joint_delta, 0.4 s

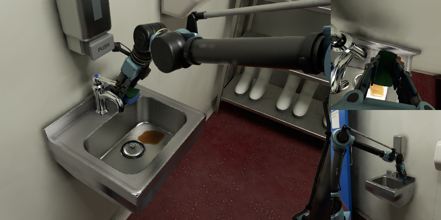R joints -24 11 112 8 62 162, 902 324 913, 36 30 -88, 64 -76 0, 41. Camera 118 421 1482, 72 -23 -65, -28 -96 3

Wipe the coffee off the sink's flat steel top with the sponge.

R498508504499499502499
